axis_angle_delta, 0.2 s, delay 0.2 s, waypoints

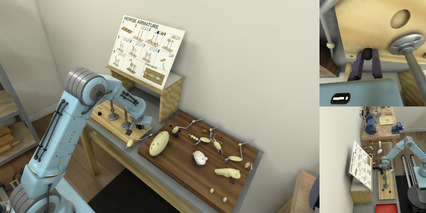R 592 55 -5, 23 14 -96, -50 86 0, 21. Base. Camera 65 -464 714, 64 46 -61, 62 -78 6

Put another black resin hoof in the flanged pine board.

position: -0.2 -0.4 -0.2; rotation: -0.13 0.44 -0.89 1.0; gripper: 0.0
base: 0.0 0.0 0.0
